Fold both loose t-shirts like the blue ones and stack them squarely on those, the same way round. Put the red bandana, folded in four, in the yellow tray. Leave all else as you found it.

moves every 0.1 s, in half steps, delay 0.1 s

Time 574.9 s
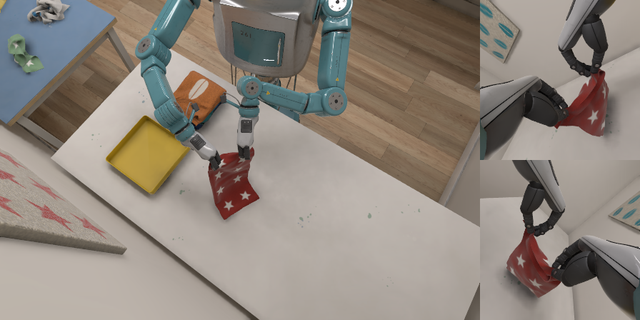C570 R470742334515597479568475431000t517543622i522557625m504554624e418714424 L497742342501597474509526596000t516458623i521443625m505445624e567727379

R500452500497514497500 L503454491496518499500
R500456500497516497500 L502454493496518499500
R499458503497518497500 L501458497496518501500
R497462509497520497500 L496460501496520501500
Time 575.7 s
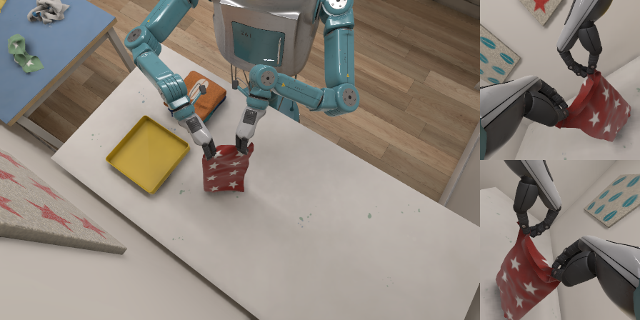C570 R468724338511595471547470417000t517543622i522556625m504554624e411707428 L496724341492595470535531589000t516457623i521444625m505445624e573720377

R484474533497518499500 L485474511498518501500
R484476533497518499500e475484519 L483476512499516503500
R484478533500516500500 L483478512499516503500
R486480532500514500500 L484480514498516501500
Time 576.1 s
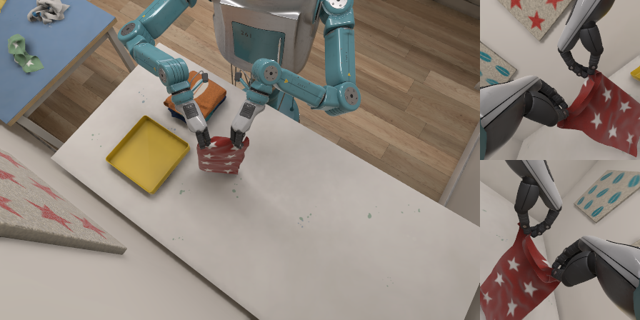C570 R465719345507594468535468412000t517543622i522556625m504554624e406705433 L492719344487595470546532583000t516457623i521444625m505445624e573718376

R485482530498512501500 L484482514498514501500
R487484530500512500500 L485484511500512500500
R486486528500512500500 L485486511500510500500
R489488523500510500500 L487488511498510501500
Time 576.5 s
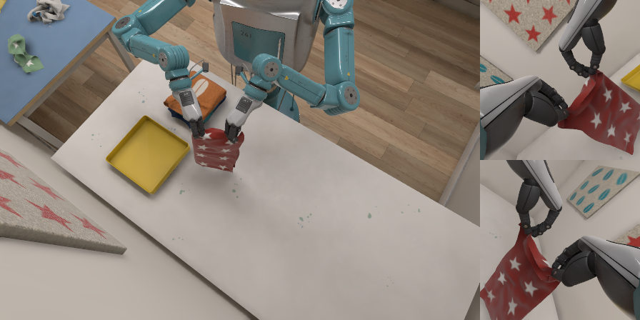C570 R462715351504594467526467409000t517543622i522556625m504554624e402703436 L489715346484594471554533578000t516457623i521444625m505445624e571716376

R488490521500508500500 L489490510498508501500
R492492520500506500500 L490492508500506500500
R493494517500506500500 L492494507500506500500
R494494513500504500500 L493494504500506500500
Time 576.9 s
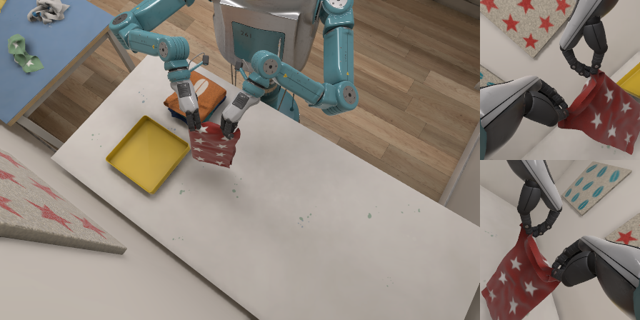C570 R459713356502594466521467408000t517543622i522556625m504554624e400703438 L486713348483594471558534574000t516457623i521444625m505445624e570715375

R496496508500504500500 L495494504
R497498505
hold
hold
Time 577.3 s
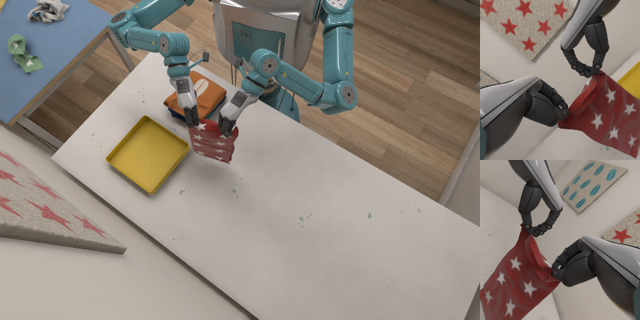C570 R459712357501594466519466408000t517543622i522556625m504554624e400702439 L485712349482594471559534573000t516457623i521444625m505445624e569715375

hold
hold
hold
hold
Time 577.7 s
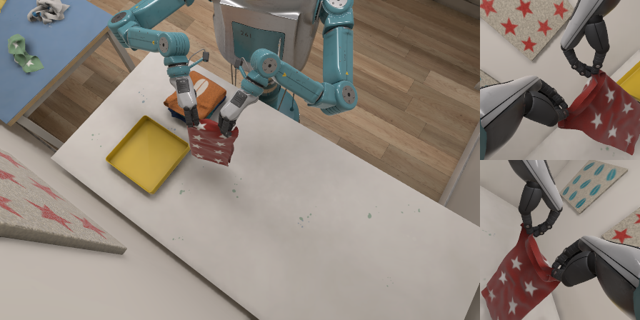C570 R459712357501594466519466408000t517543622i522556625m504554624e400702439 L485712349482594471559534573000t516457623i521444625m505445624e569715375

hold
hold
hold
hold
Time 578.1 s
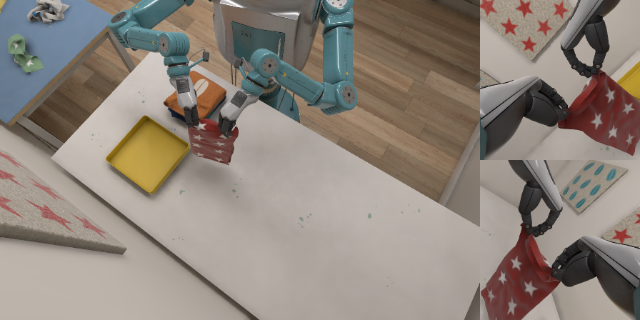C570 R459712357501594466519466408000t517543622i522556625m504554624e400702439 L485712349482594471559534573000t516457623i521444625m505445624e570715375

hold
hold
hold
hold
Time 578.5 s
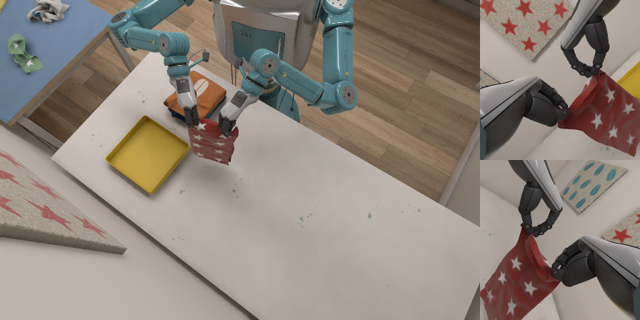C570 R459712357501594466519466408000t517543622i522556625m504554624e400702439 L485712349482594471559534573000t516457623i521444625m505445624e570715375

hold
hold
hold
hold
hold
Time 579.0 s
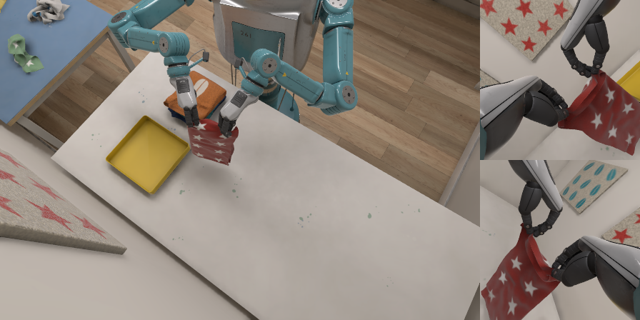C570 R459712357501594466519466408000t517543622i522556625m504554624e400702439 L485712349482594471559534573000t516457623i521444625m505445624e570715375

hold
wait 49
B500500499
B500494490
B500483474
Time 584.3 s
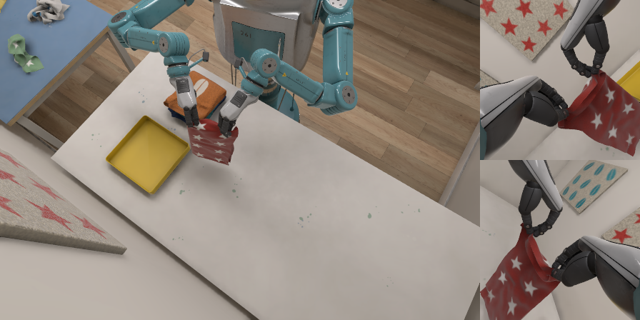C570 R457712358501594466518467407000t517543622i522556625m504554624e399702440 L484712349481594472560534573000t516457623i521444625m505445624e568715375

L494500502 B499472457
B498464444
B497459438
B497460438
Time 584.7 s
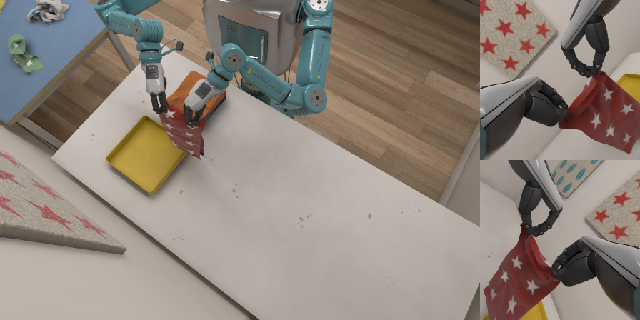C570 R424712375496594466503467406000t517543622i522556625m504554624e380702466 L449712363477594475571534562000t516457623i521444625m505445624e537715375

B497465445
B498473458
L505500497 B499484475
hold
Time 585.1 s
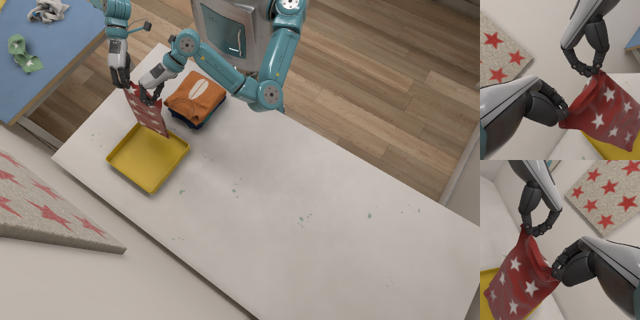C570 R399712395492594467491466406000t517543622i522556625m504554624e367702489 L422712379475594478578533552000t517457623i521444625m505446624e511715378

hold
hold
hold
hold
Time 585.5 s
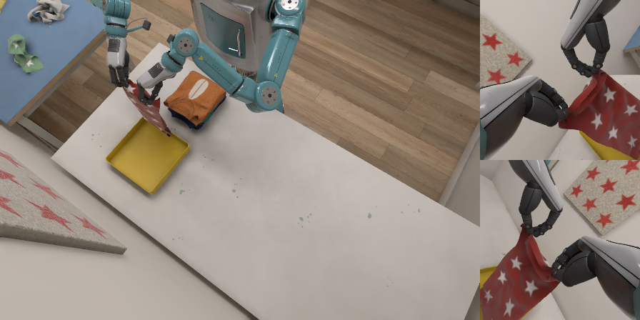C570 R400712394491594467491467406000t517543622i522556625m504554624e368702489 L423712378474594478578534552000t517457623i521444625m505446624e511715378

hold
hold
hold
hold
